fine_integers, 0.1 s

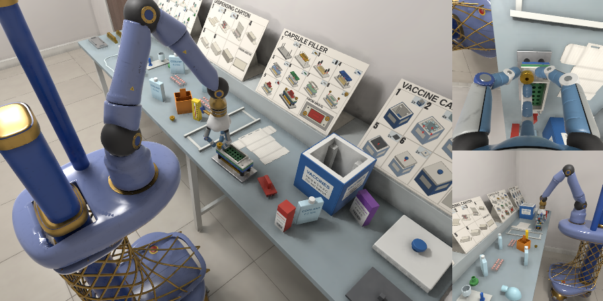R 414 8 96, 1 0 -100, 92 -39 1, 29, tips 0 -22 147, 19 12 147, -19 11 147. Base. Camera -102 -710 906, 44 57 -69, 79 -61 0
41447,769,9588,26191,17278,195,2877,0,-2234,14684,1937,1154,14691,-1947,1081,14705,0,0,0

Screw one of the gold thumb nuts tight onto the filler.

41450,813,9649,21715,22635,213,2879,0,-2286,14714,1971,1167,14664,-1899,1068,14690,1,1,0
